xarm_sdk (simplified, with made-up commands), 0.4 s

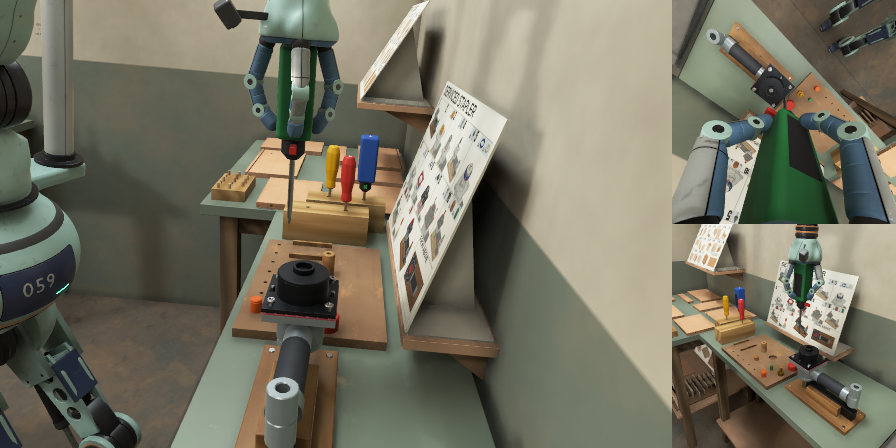R 507 -7 350, 0 -1 -100, -48 88 -1, 37, tips 0 -23 145, 23 15 145, -28 10 146. Base. Camera 747 -571 466, -28 89 -37, 94 33 8
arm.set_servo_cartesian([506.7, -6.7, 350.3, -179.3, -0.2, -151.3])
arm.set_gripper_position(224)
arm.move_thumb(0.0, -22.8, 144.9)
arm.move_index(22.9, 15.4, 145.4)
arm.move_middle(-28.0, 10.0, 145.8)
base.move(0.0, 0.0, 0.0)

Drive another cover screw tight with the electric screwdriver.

arm.set_servo_cartesian([555.7, -34.9, 342.9, -179.2, -0.1, -159.0])
arm.set_gripper_position(137)
arm.move_thumb(1.0, 0.1, 133.0)
arm.move_index(-8.1, -3.7, 124.4)
arm.move_middle(12.0, -3.0, 121.8)
base.move(-0.2, 0.0, 0.0)
